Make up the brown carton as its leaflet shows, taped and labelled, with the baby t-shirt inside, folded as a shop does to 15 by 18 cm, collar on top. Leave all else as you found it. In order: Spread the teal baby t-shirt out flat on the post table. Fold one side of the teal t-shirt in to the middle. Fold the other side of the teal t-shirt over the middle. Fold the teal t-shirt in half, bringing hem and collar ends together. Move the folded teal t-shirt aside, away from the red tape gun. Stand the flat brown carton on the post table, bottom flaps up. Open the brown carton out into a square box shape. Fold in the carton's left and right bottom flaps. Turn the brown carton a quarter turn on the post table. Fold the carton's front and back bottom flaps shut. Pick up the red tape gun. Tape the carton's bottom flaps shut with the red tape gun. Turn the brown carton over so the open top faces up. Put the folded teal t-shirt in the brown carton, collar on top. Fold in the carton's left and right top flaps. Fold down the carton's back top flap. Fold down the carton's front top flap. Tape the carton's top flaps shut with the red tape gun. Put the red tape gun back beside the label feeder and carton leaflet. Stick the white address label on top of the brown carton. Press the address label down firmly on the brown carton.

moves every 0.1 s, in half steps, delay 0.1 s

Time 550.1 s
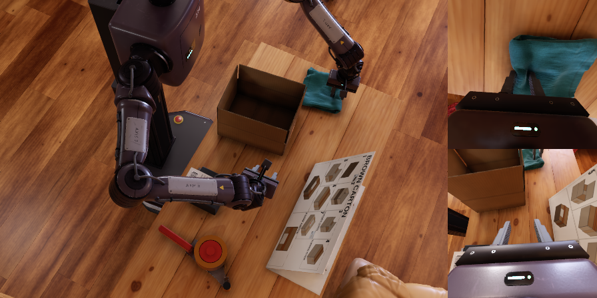C565 R539860398529571564591500459050e448775355 L613904495500600500405499531028e559792528

L497504503499500498493
hold
hold
L497504503500500500504
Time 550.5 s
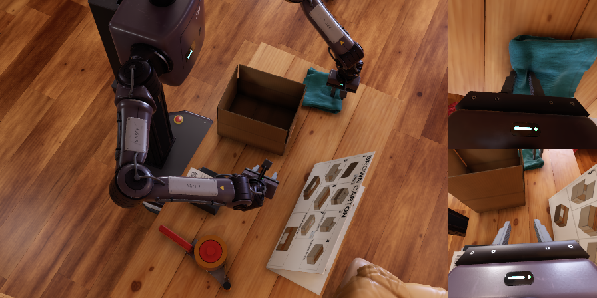C565 R539860398529571564591500459050e448775355 L613904495500600500405500531029e559792528

hold
hold
L499504503497500499494
hold
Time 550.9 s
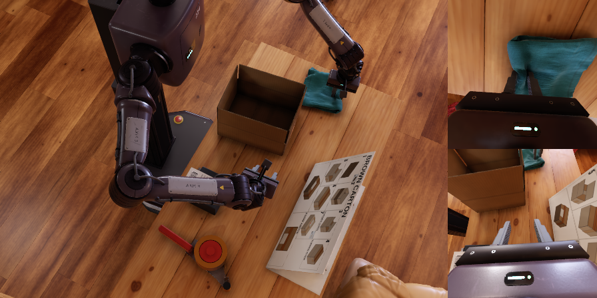C565 R539860398529571565591500459050e448775355 L613904495500600501405500531023e559792528

hold
L497504503500500500504
hold
hold
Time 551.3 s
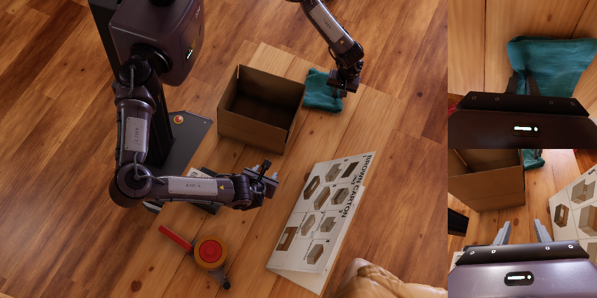C565 R539860398529571564591500459050e448775355 L613904495500600500405500531017e559792528

L497504503500500500493
hold
hold
hold
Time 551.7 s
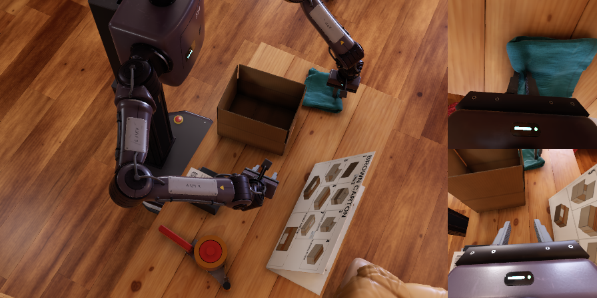C565 R539860398529571565591500459050e448775355 L613903495500600500405500531012e559792528

L497504503
hold
L497504503500498500495
hold
hold
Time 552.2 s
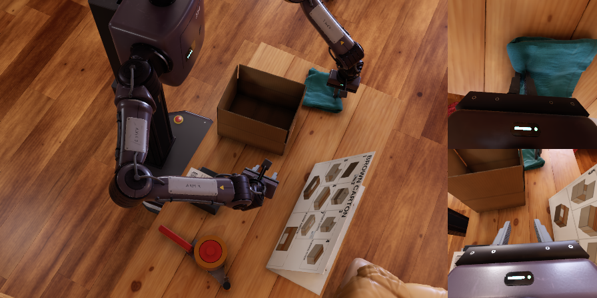C565 R539860398529571565591500459050e448775355 L613903495500600500405500530009e559792528

hold
hold
hold
hold
hold
hold
hold
hold
hold
hold
hold
hold
hold
hold
hold
L497502503
hold
L497504503
hold
hold
hold
hold
hold
hold
hold
hold
hold
L497504503
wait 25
L497502503
hold
L497504503
hold
hold
hold
hold
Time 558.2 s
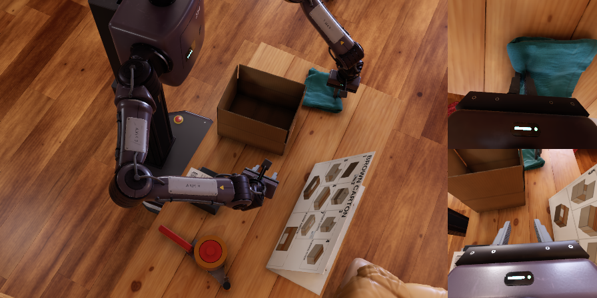C565 R539860398529571565591500459050e448775355 L613904495500600500405500530009e559792528

hold
L497498503
L497496503
L497490503497500499500
L495482504
L495476504
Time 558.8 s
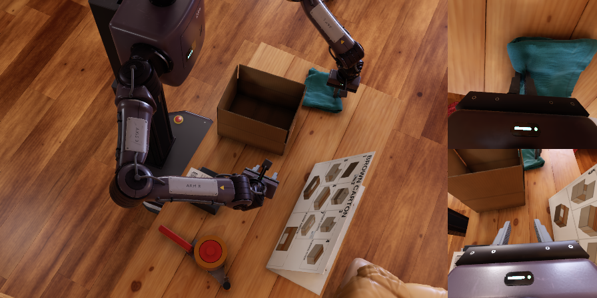C565 R539860398529571565591500459050e448775355 L613902495500600500405500530009e559790530

L495472504
L497470503500502500500
L495474504
L495474504500500500500
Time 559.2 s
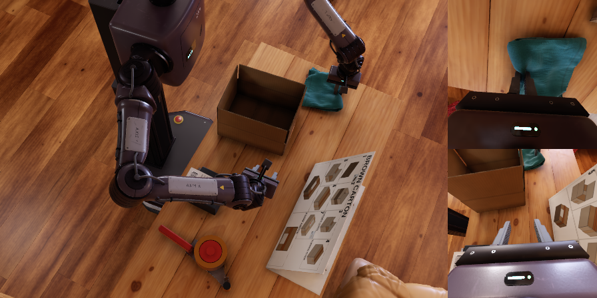C565 R539860398529571564591500459050e448775355 L613896495500600500405501531009e560786533

L493474505
L491472503
L487472506
L486472507
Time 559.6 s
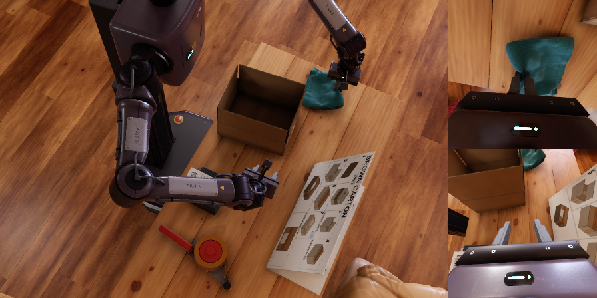C565 R539860398529571565591500459050e448775355 L612892495500600500405501531009e560782536

L486472507
L485470505
L484470508
L484468508
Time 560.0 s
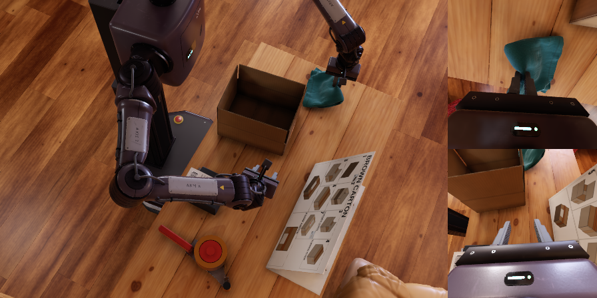C565 R539860398529571565591500459050e448775355 L608885496500600500405501531009e560777542

L484468508
L483468506
L484470508
L485466505
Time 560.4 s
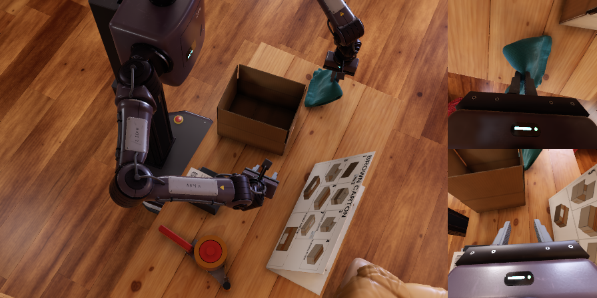C565 R539860398529571565591500459050e448775355 L605878498500600500405501531009e560772547

L485464505499500498500
L483462506
L482460508499500496500
L482458508498500494500
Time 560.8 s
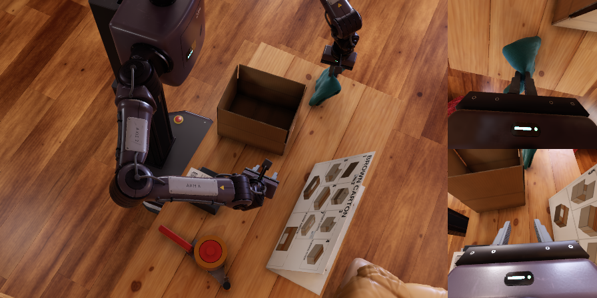C565 R539860398529571565591500459050e448775355 L603871498502600499405502531009e559769551

L482456508498502494500
L482456508497502492500
L482458508497500492500
L483462506498500494500
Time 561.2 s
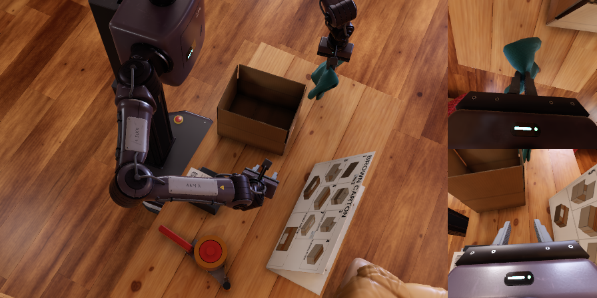C565 R539860398529571565591500459050e448775355 L599862500507600498406507532008e556764559

L485464505498502494500
L487470505498502494500
L489474506496500495500
L491482505497500497500
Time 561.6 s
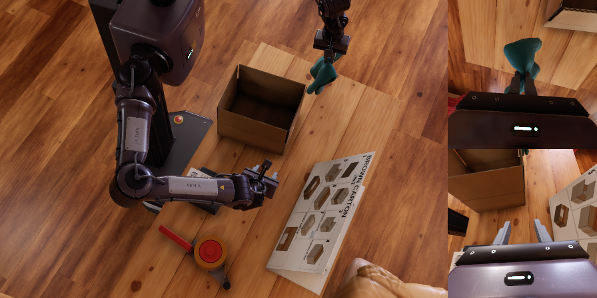C565 R539860398529571564591500459050e448775355 L596854501512599496406513533008e552761566

L495488504499500498500
L496494501
hold
hold
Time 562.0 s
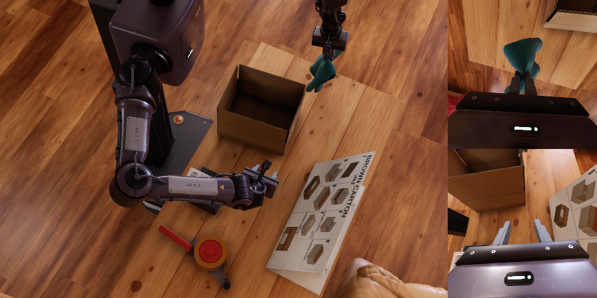C565 R539860399529571564591500459050e448775355 L595852501513599495406514532008e552760567

hold
hold
hold
hold
